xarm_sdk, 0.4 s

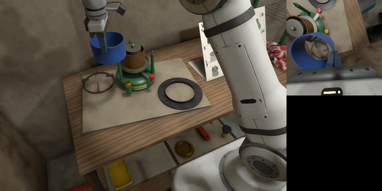R 605 259 316, 1 1 -100, -92 40 0, 2. Base. Camera -30 349 697, 65 -24 -72, -39 -92 -5
arm.set_servo_cartesian([604.5, 258.6, 316.3, -179.9, 0.6, -113.6])
arm.set_gripper_position(12)
base.move(0.0, 0.0, 0.0)

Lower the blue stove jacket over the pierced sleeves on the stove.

arm.set_servo_cartesian([642.4, 161.4, 320.6, -179.5, 0.6, -104.5])
arm.set_gripper_position(3)
base.move(-0.2, 0.0, 0.0)
